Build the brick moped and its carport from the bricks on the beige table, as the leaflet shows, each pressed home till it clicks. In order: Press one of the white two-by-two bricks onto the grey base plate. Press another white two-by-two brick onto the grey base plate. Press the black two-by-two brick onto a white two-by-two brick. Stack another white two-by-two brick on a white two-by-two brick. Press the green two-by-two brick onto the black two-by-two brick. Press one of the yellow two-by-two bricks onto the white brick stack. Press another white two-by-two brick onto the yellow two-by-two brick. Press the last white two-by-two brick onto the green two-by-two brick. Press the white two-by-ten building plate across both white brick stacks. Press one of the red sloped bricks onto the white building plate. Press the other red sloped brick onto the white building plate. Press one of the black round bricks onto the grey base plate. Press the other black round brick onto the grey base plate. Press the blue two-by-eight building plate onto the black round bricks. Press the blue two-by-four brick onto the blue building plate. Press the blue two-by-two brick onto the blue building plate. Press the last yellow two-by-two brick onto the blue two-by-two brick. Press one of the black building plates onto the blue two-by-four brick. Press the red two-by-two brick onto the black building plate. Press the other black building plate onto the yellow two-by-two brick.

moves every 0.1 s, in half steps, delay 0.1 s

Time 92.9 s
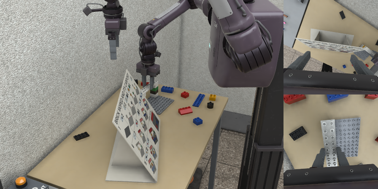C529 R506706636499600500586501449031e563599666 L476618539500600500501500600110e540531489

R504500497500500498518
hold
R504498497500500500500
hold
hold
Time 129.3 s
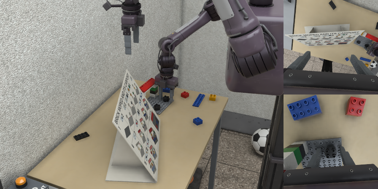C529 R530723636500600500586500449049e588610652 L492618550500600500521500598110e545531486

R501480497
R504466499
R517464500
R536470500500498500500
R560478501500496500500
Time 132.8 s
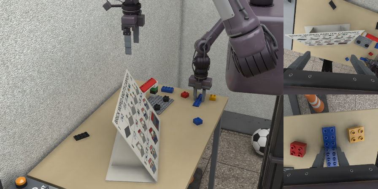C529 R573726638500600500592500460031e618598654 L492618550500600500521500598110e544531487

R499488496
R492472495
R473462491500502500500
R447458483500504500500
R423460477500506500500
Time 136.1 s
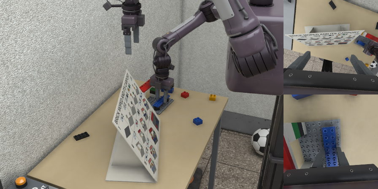C529 R523719626500600500586501450031e582611650 L492618550500600500521500598110e544530486

R503522497
R503524497
hold
hold
R504508499
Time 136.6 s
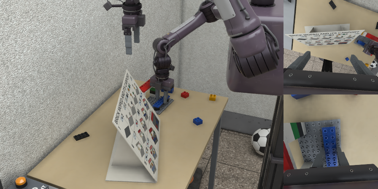C529 R523720626499600501586501450031e581612650 L492618550500600500521500598110e544531487

R504500499499500498518
hold
hold
R503498497
hold
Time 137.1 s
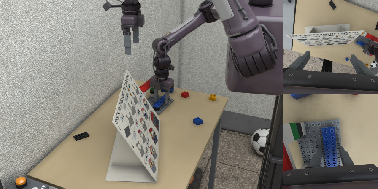C529 R523720626500600500586500450049e582612650 L491618550500600500521500598110e545531486

hold
R501494497
R501476497
R502454499500502500500
R505432509500510500500
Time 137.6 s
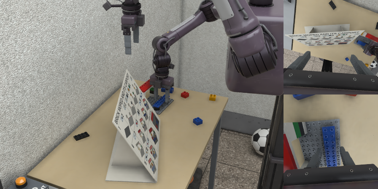C529 R523715626500600500586500449049e583610651 L491618550500600500521500598110e545530486

R508418516500520500500
R512426532500534500500
R514446544500546500500
R515470552500554500500
R514490555500558500500
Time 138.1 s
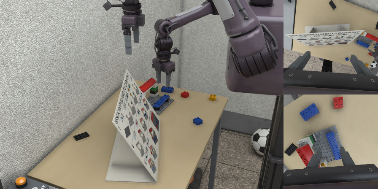C529 R526699636500600500563500422049e593603654 L492618550500600500521500598110e545530486

R514504555500558500500
R516514554500558500500e511494502
R516522554500560500500
R516526556502560499500
R518534555502558499500
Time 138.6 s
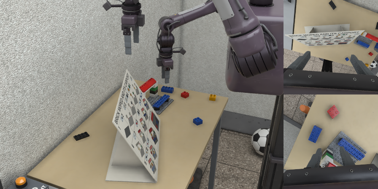C529 R530704652500600500511500401049e597603655 L492618550500600500521500598110e544530486

R516538554500556500500
R514542550500552500500
R513542542501544502500
R509536524501528502500
R504526511500514500500
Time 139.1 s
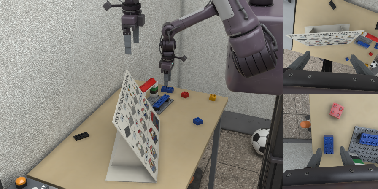C529 R533715665500600500468500405049e596606654 L491618550500600500521500598110e544530486

R503512501
hold
hold
R501498497
R501500497
R501514497
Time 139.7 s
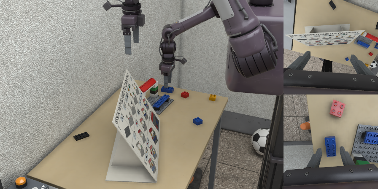C529 R533717665500600500466500406049e595607654 L492618550500600500521500598110e544530486

R501528497502502499500
R501532496
R501526497501500502460
R501512497501500502460
R503502497500500500460
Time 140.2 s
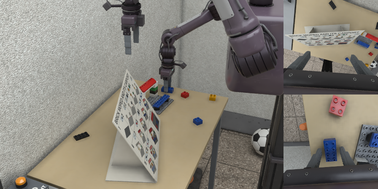C529 R533724665500600500465500406049e593610653 L491618550500600500521500598110e544530486

R503498497
hold
R501496497500500500466
R501494497
R501476497
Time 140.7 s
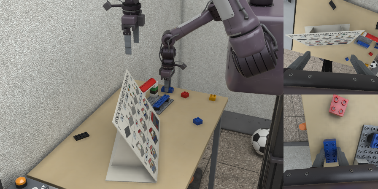C529 R533724665500600500465500406030e593610653 L492618550500600500521500598110e544530486

R501454497501498502500
R499428492501494502500
R499412485500490500500
R495406476499482498500
R493410464499472498500
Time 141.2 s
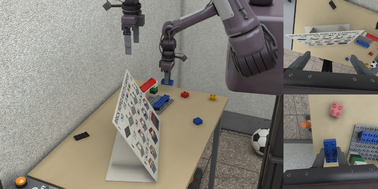C529 R533707663499600500471500404030e599603655 L492618550500600500521500598110e544530486

R488426449500458500500
R484442438500448500500e485486501
R482464434501444497500
R482484432500444500500
R482502432500444500500
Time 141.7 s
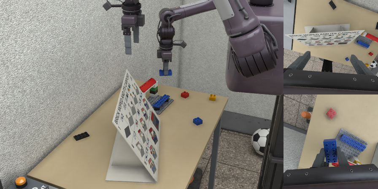C529 R528692648500600500516500401030e597601655 L492618550500600500521500598110e544530486

R484512433500442500500
R483522432500442500500
R482532432500444500500
R482544432500444500500
R484552433500444500500
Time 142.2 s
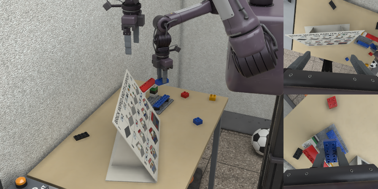C529 R523698630500600500565500424030e586605653 L492618550500600500521500598110e544530486

R486556443501454502500e456520484
R490556457500466500500
R495542476500480500500
R500530489
R501514497499498503500
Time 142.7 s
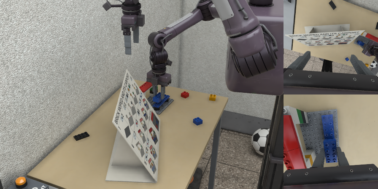C529 R519712619501600500586500449030e578610649 L491618550500600500521500598110e545530486

hold
R502498499500500500500
hold
hold
R501502497
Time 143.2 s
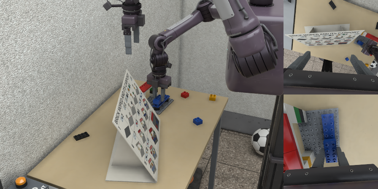C529 R519714619500600500586500450030e578610649 L492618550500600500521500598110e545530486

R501506497
R501506497
R501504497
R501502497
R501502497
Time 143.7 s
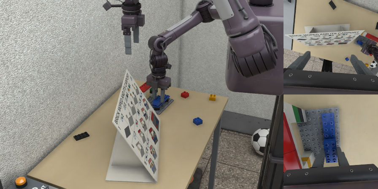C529 R519715619500600500586500450030e577611649 L492618550500600500521500598110e544530486

hold
R502504499
R502508499
R502514499
R502520499
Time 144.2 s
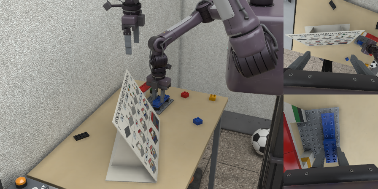C529 R519715619501600500586500450030e577612649 L492618550500600500521500598110e544530487

R504524499
R504522499500500500500
hold
hold
R504510499
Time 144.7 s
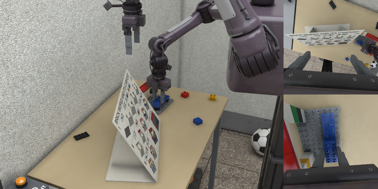C529 R519716619500600500586500449030e577612648 L492618550500600500521500598110e544531487

R504502499500500500518
R504500499
hold
hold
hold
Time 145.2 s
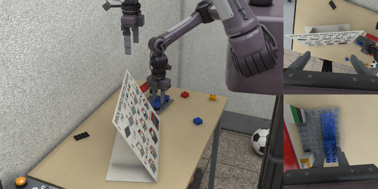C529 R519717619500600500586500450039e578612649 L491618550500600500521500598110e544531487

hold
R501494497
R501480497
R503464497500502500500
R517460487500506500500
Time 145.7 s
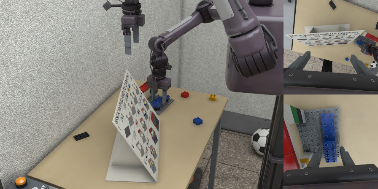C529 R519714619500600500586500449048e579610649 L491618550500600500521500598110e544530486

R535466472500510500500
R555476458502516499500
R570484447500522500500
R579492443500524500500e524496508
R581498443500524500500
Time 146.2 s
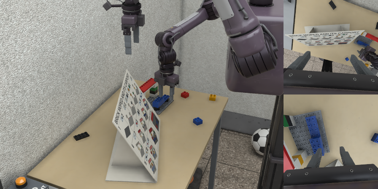C529 R532707610500600500578500437048e586609652 L492618550500600500521500598110e545531486

R580504441500526500500
R582510438499526498500
R580514441499524498500
R577518444500524500500
R567524450500522500500
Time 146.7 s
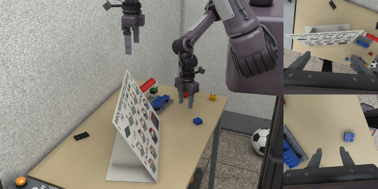C529 R552709595500600500563500422048e589611652 L492618550500600500521500598110e545531487

R555528458500516500500
R535528472500510500500
R517526487
R505516496
hold
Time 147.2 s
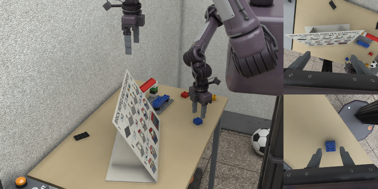C529 R564717586500600501552500414048e589618650 L492618550500600500521500598110e544531487

hold
hold
R499514498e493500498
R499530498
R499532498
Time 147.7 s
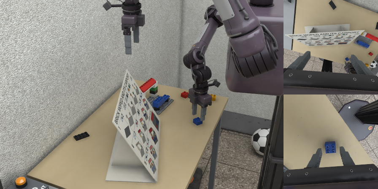C529 R564720586500600500552500414048e588618650 L492618550500600500521500598110e544531487

R501526497
R502514499
hold
hold
R501498497500500500460
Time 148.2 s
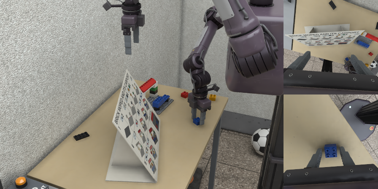C529 R564724587500600500552500414048e588620649 L492618550500600500521500598110e544531487

R501498497500500500460
R501500497500500500460
hold
R501498497500500500460
R501498497500500500468
R502496499
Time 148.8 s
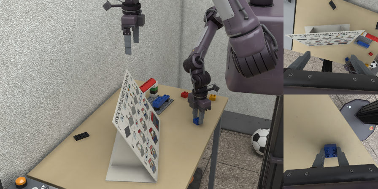C529 R564724586500600500552500414031e588620649 L492618550500600500521500598110e544531487

R499482503
R491468512500496500500
R476462532500490500500
R461460555500484500500
R455464568500480500500
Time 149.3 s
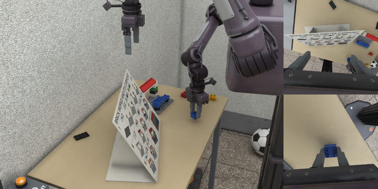C529 R559716594500600500558500418030e592613652 L492618550500600500521500598110e544531487

R448470574500478500500
R447474575500478500500
R447478577503478501500
R445482578503478501500
R445486578500478500500
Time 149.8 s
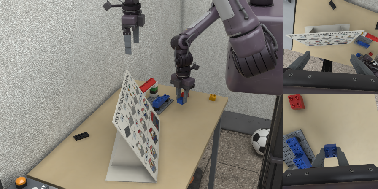C529 R544710616500600500574500432030e597606654 L492618550500600500521500598110e544531487

R445490578500476500500
R447494575503478501500e480494499
R453504564503480501500e473496497
R464512552501484502500
R481518528500492500500
